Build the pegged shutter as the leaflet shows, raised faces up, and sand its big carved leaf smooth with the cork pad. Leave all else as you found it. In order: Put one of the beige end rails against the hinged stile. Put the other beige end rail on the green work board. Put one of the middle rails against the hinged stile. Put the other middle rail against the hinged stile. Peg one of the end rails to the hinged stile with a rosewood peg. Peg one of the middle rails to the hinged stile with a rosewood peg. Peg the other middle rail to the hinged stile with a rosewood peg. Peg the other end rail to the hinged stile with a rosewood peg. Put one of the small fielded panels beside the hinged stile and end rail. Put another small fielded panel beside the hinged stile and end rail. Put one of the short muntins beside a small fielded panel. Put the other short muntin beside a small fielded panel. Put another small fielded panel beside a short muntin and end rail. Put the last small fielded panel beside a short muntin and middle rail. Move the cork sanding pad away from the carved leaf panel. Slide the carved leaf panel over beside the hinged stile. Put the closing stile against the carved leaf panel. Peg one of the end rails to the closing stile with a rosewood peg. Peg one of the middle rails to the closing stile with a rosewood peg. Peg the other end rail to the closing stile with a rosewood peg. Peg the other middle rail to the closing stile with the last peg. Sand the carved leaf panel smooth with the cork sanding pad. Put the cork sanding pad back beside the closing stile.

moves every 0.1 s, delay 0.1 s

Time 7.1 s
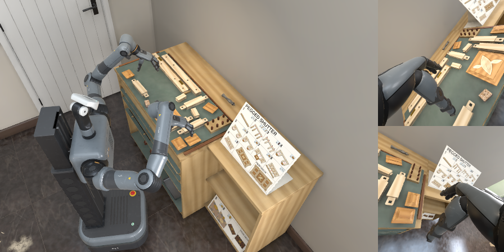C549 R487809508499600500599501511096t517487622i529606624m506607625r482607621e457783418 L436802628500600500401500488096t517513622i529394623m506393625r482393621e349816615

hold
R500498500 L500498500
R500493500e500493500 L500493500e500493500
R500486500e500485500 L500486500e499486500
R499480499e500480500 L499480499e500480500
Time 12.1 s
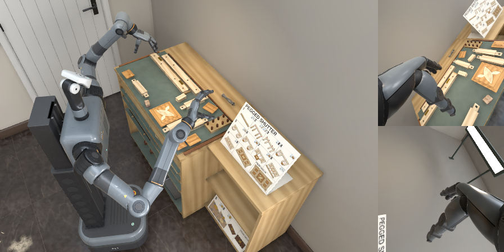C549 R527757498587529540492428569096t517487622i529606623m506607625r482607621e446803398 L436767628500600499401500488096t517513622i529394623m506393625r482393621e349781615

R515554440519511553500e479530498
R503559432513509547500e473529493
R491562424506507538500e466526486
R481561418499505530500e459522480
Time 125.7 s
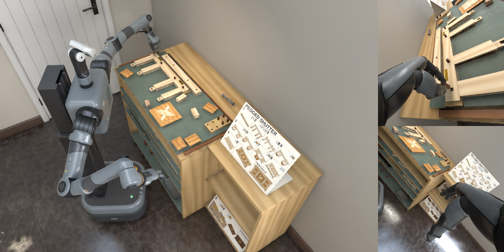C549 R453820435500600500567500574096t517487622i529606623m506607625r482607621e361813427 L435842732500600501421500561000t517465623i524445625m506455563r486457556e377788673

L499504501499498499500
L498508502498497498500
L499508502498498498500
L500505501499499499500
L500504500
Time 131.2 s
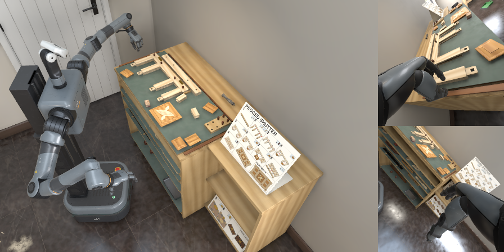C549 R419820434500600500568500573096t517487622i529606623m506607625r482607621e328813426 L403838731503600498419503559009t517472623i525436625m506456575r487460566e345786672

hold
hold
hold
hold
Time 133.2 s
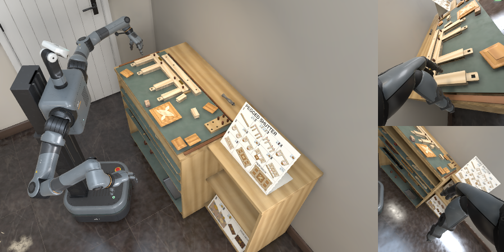C549 R419820433500600500568500573096t517487622i529606623m506607625r482607621e328813426 L403839726502600499411502546056t517505624i528407627m506456575r487460566e332788671

L493502478499482500500t500490493i500506493
L492502479500482500500t500489487i499510487
L492502478500482500500t500489486i499511485e463505486
L492502478500482500500t500489490i499509490e468510485
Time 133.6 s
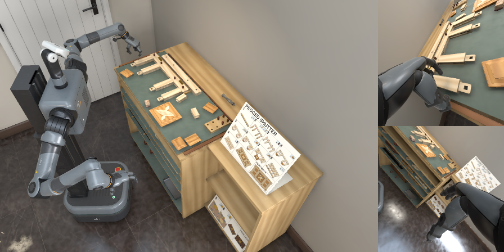C549 R419820433500600500568500573096t517487622i529606623m506607625r482607621e328813426 L400840717501600500402501521035t517489614i527419616m506456575r487460566e313788667

L493502478500482500500t500489496i499510496e471515483
L493502479499482500500t500498499i500501499e474516482
L493502479499483500500t501496499i500504499m500500498r500500498e478517482
L493501479500483500500t500498500i500503500m500500501r500500501e480518481
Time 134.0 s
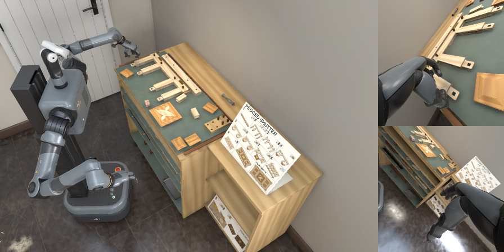C549 R419820433500600500568500573096t517487622i529606623m506607625r482607621e328813426 L397840708501600500400501494022t517480608i526427609m506456575r487460566e300794660

L492502478500482500500m500500501r500500501e483520480
L492502478500482500500t500501500i500501500m500500501e486522480
L493502479500482500500t500498499i500504499m500500499r500500499e490524480
L493502479499482501500t500499500i500500501m500499500r500499500e493524480
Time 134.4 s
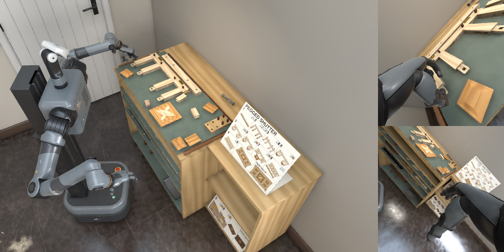C549 R419820433500600500568500573096t517487622i529606623m506607625r482607621e328813426 L393841698502600501405502468018t517478608i526431609m506456575r487460567e292802651

L493502479499482501500t500499500i500502500m500500499r500499500e494519481
L493502479500482500500i500498500m500500501r500500501e496520481
L493502479500482500500e498523480
L493503480500483501500e499519483
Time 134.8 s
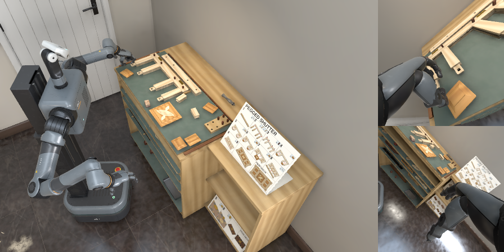C549 R419820433500600500568500573096t517487622i529606623m506607625r482607621e328813426 L390842689501600500418501443016t517477607i526432609m506456575r487459567e289812642

L495509484500487501500
L497515489500491500500
L498511495
hold
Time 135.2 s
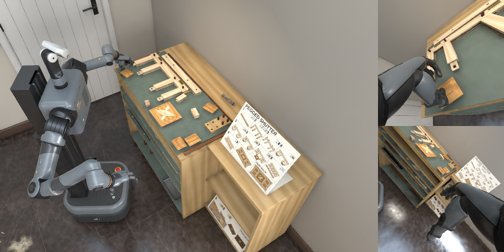C549 R419820433500600500568500573096t517487622i529606623m506607625r482607621e328813426 L389846683501600501429501429017t517477607i526431609m506456575r487460567e288818635

L500500500500500501500
hold
hold
hold
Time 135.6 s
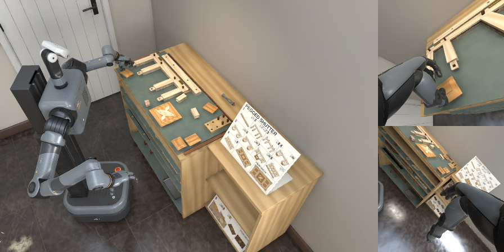C549 R419820433500600500568500573096t517487622i529606623m506607625r482607621e328813426 L389846683500600501429501429017t517477607i526431609m506456575r487460567e288819635

hold
L497505503499494500500
L494509506499488500500
L494511508499486500500
L494511507500487500500
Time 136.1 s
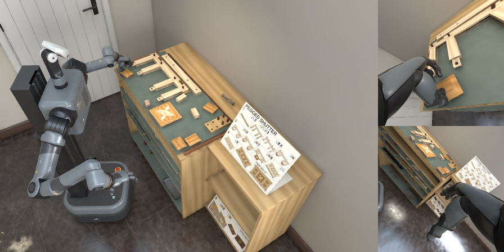C549 R419820433500600500568500573096t517487622i529606623m506607625r482607621e328813426 L387848684500600500438500422017t517477607i526431609m506456575r487460567e289820634

L496514504500492501500
L499516502
L500514500
L500510500
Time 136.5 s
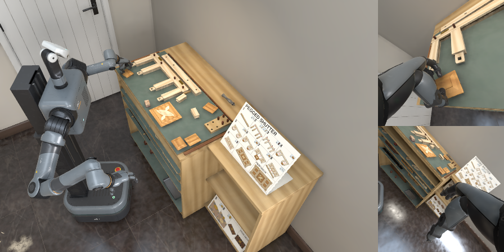C549 R419820433500600500568500573096t517487622i529606623m506607625r482607621e328813426 L386855686499600499446499416017t517477607i526431609m506456575r487460567e290823632

L500505500
hold
hold
Lt500495500i500505500
hold
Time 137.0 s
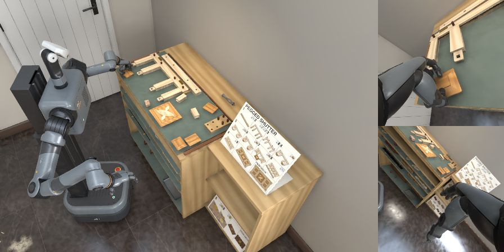C549 R419820433500600500568500573096t517487622i529606623m506607625r482607621e328813426 L386856686499600499446499416016t517476607i526432609m506456575r487460567e290824631

Li500505500
Li500505500
Lt500503500i500501500
Lt500500499i500502499m500500499r500500499
Lt501498499i500502499m500500497r500500497
Lt501496499i500504499
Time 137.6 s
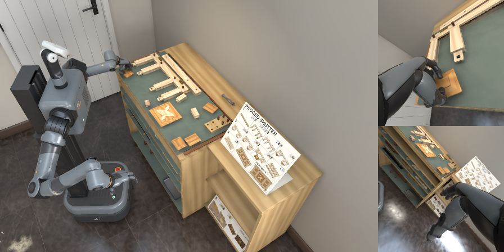C549 R419820433500600500568500573096t517487622i529606623m506607625r482607621e328813426 L386856686499600499446499416012t517474607i526436609m506456575r487460567e290824631

Lt500497499m500500497r500500497
Lm500500497r500500497
L500497500m500500497r500500497
L500491500m500500497r500499498
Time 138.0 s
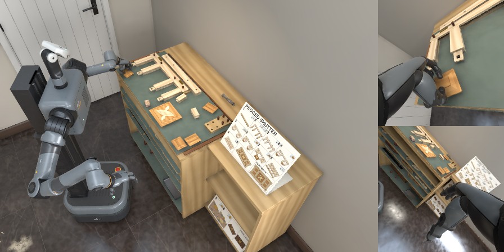C549 R419820433500600500568500573096t517487622i529606623m506607625r482607621e328813426 L386856686499600499446499416011t517473607i526436609m506456571r487460562e290823631

L501480500
L501468501500501500500t501495498i500507497m500500497r500499498e501491512
L506467504500505500500
L513477509500511500500t501494498i500508496m500500497r500499497
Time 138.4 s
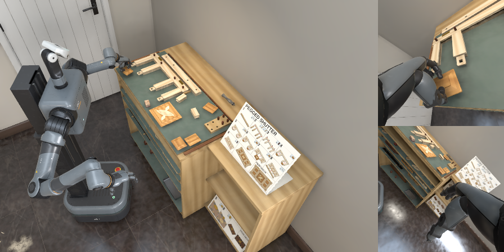C549 R419820433500600500568500573096t517487622i529606623m506607625r482607621e328813426 L386848686500600499445499416010t517473608i525436609m506456568r487459561e291822634

L518488513501515499500
L520496515501516499500
L516506512501513500500m500499498r500499499
L509516507500507500500
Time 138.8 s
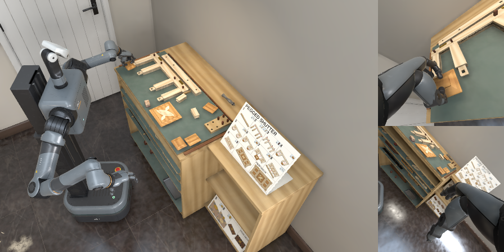C549 R419820433500600500568500573096t517487622i529606623m506607625r482607621e328813426 L393842691500600500430500429010t517473608i525436609m506456565r487458558e295819642

L503517502500503499500
L501509500
hold
hold
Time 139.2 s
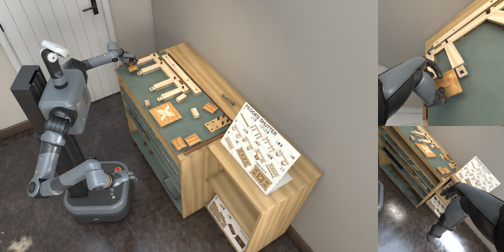C549 R419820433500600500568500573096t517487622i529606623m506607625r482607621e328813426 L395847693500600500425501434011t517473608i525436609m506455563r486457557e296819642

hold
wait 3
L491509497499500502500
L483518494498499503500
L487518495
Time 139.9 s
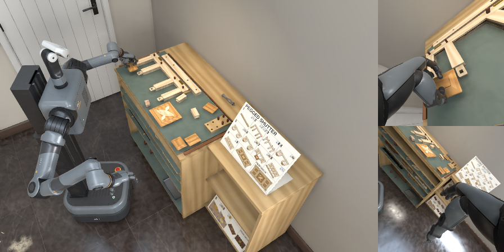C549 R419820433500600500568500573096t517487622i529606623m506607625r482607621e328813426 L394849692499600500425500434011t517473608i525436609m506455563r486457557e295819641

L495513497
L499509499
L501507501
L505503503
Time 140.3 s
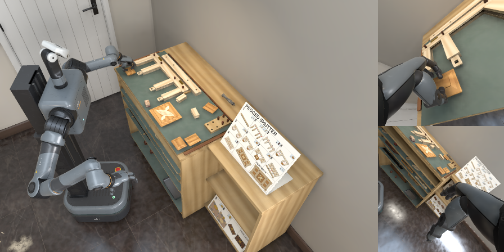C549 R419820433500600500568500573096t517487622i529606623m506607625r482607621e328813426 L390855691498600499426498433011t517473608i525436609m506455563r486457557e292820638

L509501505
L516500509
L521500512
L519500512
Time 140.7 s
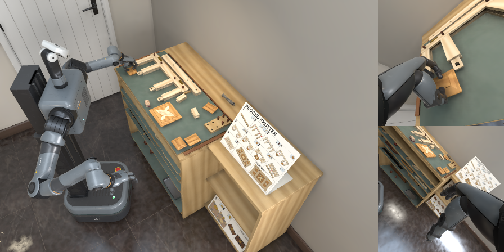C549 R419820433500600500568500573096t517487622i529606623m506607625r482607621e328813426 L394856693498600499426498433011t517473608i525436609m506455563r486457557e296821641

L515500510
L520500512
L527500516e525498519
L532500519
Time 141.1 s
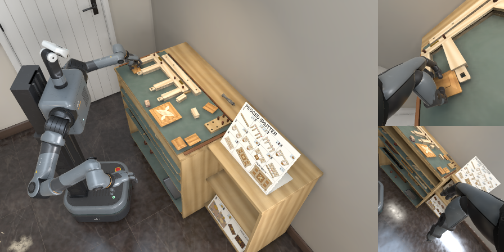C549 R419820433500600500568500573096t517487622i529606623m506607625r482607621e328813426 L402856698498600498425497433011t517473608i525436609m506455563r486457557e304822647

L532500520
L531500520
L531500519
L531500519
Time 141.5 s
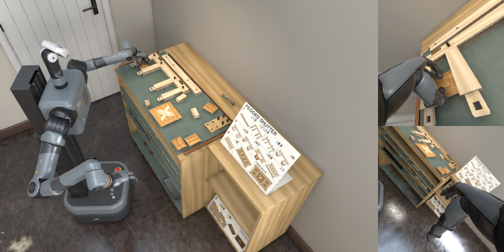C549 R419820433500600500568500573096t517487622i529606623m506607625r482607621e328813426 L416856707498600498425497433011t517473608i525436609m506455563r486457557e318821655

L530500518
L523500514
L515500509
L507501504
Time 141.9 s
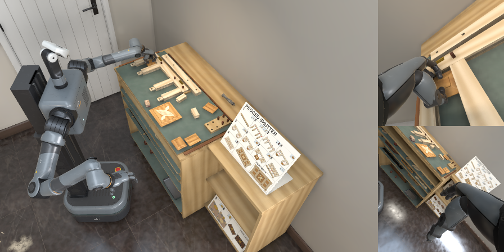C549 R419820433500600500568500573096t517487622i529606623m506607625r482607621e328813426 L428856714498600498425497433011t517474608i525437609m506455563r486457557e331819660

L502501502
Li499506498r500500499
hold
hold
L500502501
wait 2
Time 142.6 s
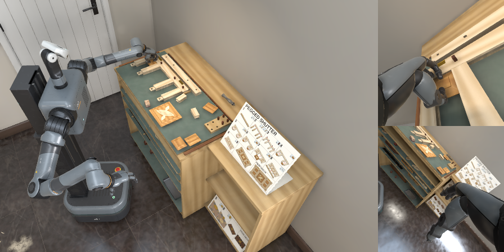C549 R419820433500600500568500573096t517487622i529606623m506607625r482607621e328813426 L430856715498600499425498434011t517474609i525437609m506455563r486457556e333819660

L500501501t501496498i500503499
L500500501t500501500i500500499
L500499501i500499500
L500496500t500502500i500498500
L499484499t500503500i500496501m500500501r500500501
L499471499i500495500m500501504r500502504
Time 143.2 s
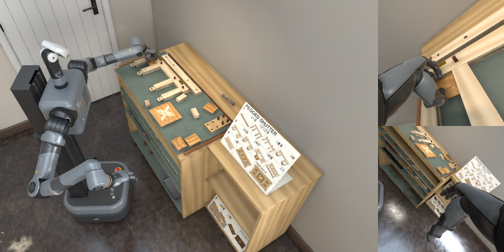C549 R419820433500600500568500573096t517487622i529606623m506607625r482607621e328813426 L430855715498600499425497433013t517475609i525436609m506455563r486457556e333818660

L499461499t500500499m500500506r500503506
L500458500m500500506r500502507
L500461500m500500506r500501505
L500471500m500501505r500500504
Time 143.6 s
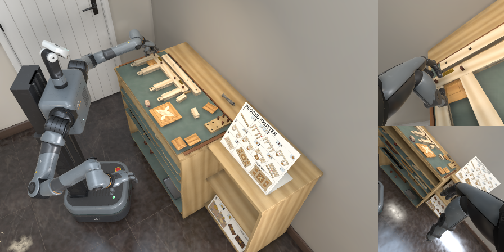C549 R419820433500600500568500573096t517487622i529606623m506607625r482607621e328813426 L430838715498600499425498433016t517476608i526432609m506455570r487460563e333814663

L500483499m500501504
hold
Lm500500501r500500501
L500500501t500499500
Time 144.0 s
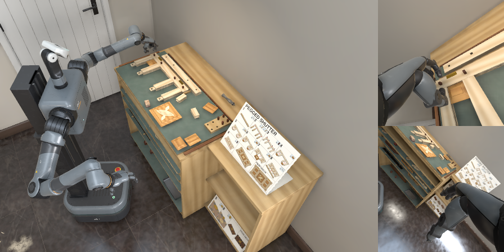C549 R419820433500600500568500573096t517487622i529606623m506607625r482607621e328813426 L430832715498600499425498433016t517476608i526432609m506457575r487460566e335811664

hold
L502500499
L506500496501502499500
L512500493503505499500e502497502
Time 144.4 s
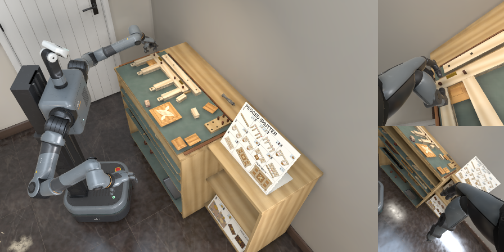C549 R419820433500600500568500573096t517487622i529606623m506607625r482607621e328813426 L431832715498600499425498434015t517476608i526432609m506456575r487460567e335811664

L519500489505509499500
L525499484506511498500
L531498479507514497500
L537497474509517497500
